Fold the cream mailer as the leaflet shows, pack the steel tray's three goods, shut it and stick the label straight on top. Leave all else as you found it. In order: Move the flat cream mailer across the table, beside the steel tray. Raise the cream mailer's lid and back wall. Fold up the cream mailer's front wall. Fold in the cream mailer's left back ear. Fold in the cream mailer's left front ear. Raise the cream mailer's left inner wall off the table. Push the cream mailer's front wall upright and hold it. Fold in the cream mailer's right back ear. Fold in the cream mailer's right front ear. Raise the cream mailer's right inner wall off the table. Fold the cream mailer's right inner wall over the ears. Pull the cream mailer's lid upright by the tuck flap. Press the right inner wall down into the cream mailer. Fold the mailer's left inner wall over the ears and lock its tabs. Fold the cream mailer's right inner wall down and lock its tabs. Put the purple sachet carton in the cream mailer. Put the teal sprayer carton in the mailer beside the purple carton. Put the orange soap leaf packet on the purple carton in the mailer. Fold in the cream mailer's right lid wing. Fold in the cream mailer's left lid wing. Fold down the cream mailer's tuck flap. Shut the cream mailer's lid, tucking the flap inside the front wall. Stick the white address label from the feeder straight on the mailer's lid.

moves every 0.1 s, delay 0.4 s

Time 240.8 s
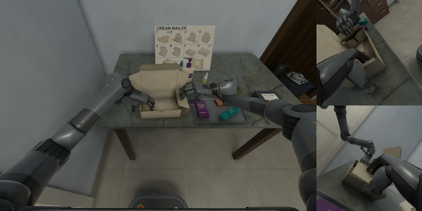C550 R538625370431572498428431496045t517516624i526577625m506578624r485578621e598572298 L479640363498600500401498484085t517504623i528403625m506403624r483402621e417601284 E500550

Lm500507502
R499502502 Lm500507503
R498506503499500501500 Lm500506503
R495510504498500501500
R491509503499500498500 Lm500505502
R487505502500500495500
R486502501500500493500 L496513499497499505500
R486502500500500491500 Lm500504501
R485502500500500490500
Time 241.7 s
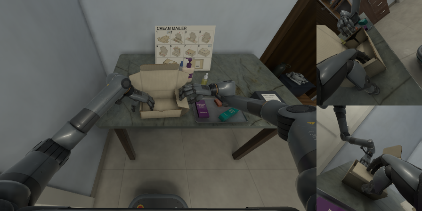C550 R537627371430572497428430497045t517516624i526577625m506578624r485578621e596574299 L479640363498600500401498483085t517504623i528403625m506403625r483402621e417601284 E500550

R485501501500500490500 Lm500503501
R489501501500500493500
Lm500502502
Rt500502500
L496512499m500502502
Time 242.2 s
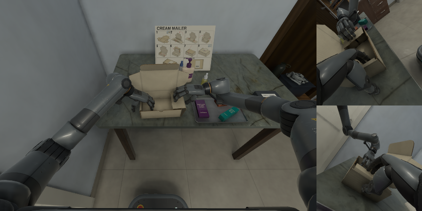C550 R529629370442582498418442497046t517515624i526577625m506578625r485578621e597568300 L479640363498600500401498483085t517504623i528403625m506403625r483402621e417601284 E500550

hold
Rt500502500 Lm500502502
R499502502t500503500 Lm500501502
R498503502
hold
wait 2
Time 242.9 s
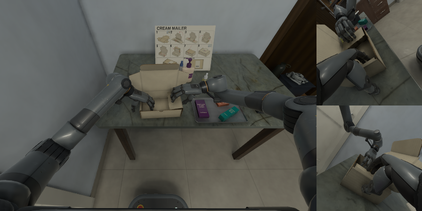C550 R528629370446584498416446497047t517515624i526578625m506578625r485578621e598567300 L479640363498600499401498483085t517504623i528403625m506402625r483402621e417601284 E500550

R497503501500500494500t500501500i500495500m500495500r500495500 Lm500501501
R495505501500500487500t501500500
R496505501500500483500t500501500i500499500m500501500r501494500 Lm500500501
R497506501501500482500t501508499i500499500m500501500 Lm500500502
R498506502501500483500t500509499i500498500
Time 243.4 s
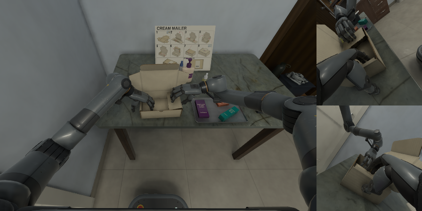C550 R528629370446584498416446497045t517516624i526578625m506578625r485578621e597568300 L479640363498600499401498483085t517504623i528403625m506402625r483402621e417601284 E500550

R498507502500500484500m500498499
R497507502500500484500t500506499i500497499m500497499
R496507502500500485500t500506499i500496499m500496499r500499500
R497506502500500491500t501507499m500497500r500498500
R499504501500499497500t501508499i500497500
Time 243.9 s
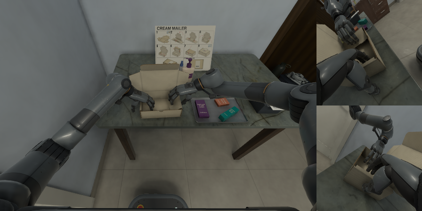C550 R527632370476597499403476497037t517521623i526573625m506576625r485571621e595556304 L479640363498600499401498483086t517504623i528403625m506401624r483402621e417601284 E500550

Rt501509499i500497500m500498500
Rt501510499i500496500m500498500r500498500
Rt501510498i500496499m500497500
Rt500507499i500497499m500498500
Rt500504499i500499500m500500501
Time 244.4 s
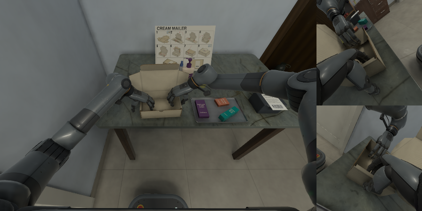C549 R527634370494600500400494496030t517524623i526569624m506571624r485570621e592551306 L479640363498600499402498483086t517504623i528403625m506402624r483402621e417601284 E500550

Rt500502500i500502501r500499500 Lm500499502
R498502501499500500500t501505499i500501500
R499504502499500498500t502517496i500493498m500497498r500497499
R500505502500500497500i499491497m500496498
R500505501500500498500t502518495i499491498m500495498
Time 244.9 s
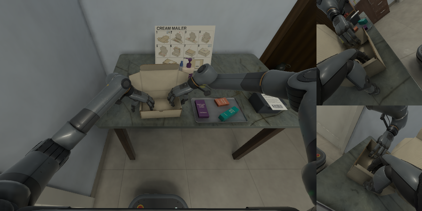C549 R527634370494600500400494496027t517525623i525568624m506569624r486568621e592551306 L478640363498600499402498483085t517504623i528403625m506402624r483402621e417601284 E500550

R499505501499500498500t501517495i499493498m500496499
R499506501499500498500t502517495i500494499m500497500r500499500
R499506501t502516495i500494499m500497500
R499506501500499499500t502516495i499493499m500497500r500499500 Lm500498501
R499506501t502516495i499493498m500497500r500499500
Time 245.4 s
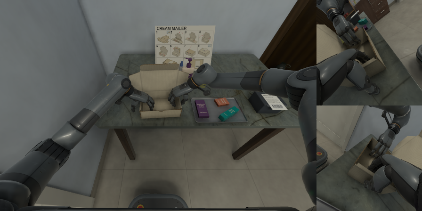C549 R528635371498600500400498497016t517531622i525562623m506565623r486565620e591550307 L478640363498600500402497483085t517504623i528403625m506402625r483402621e417601284 E500550

R499506501t502516495i499493498m500497500r500498500
R499506501499500501500t502517494i499492497m500496499
R500506501t502518494i499490497m500496499r500498500
Rt502519493m500495499r500498500
R500506501t503520492i499488495m500494498r500498500
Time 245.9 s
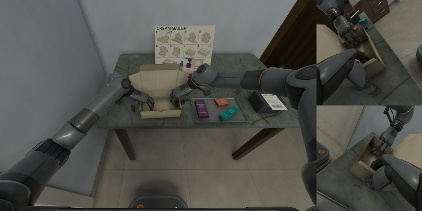C549 R530636371501600501400501497005t517538620i525558622m506561623r486564620e591550307 L478640363497600500402497483086t517504623i528403625m506402624r483402621e417601284 E500550

Rt503521491i499486494m500493497r500498500 Lm500499502
Rt503522491i499485495m500492497r500497499
R500506501t503523490i499485494 L499512500
hold
Rt504525488i499484493m500492496r500497499
hold
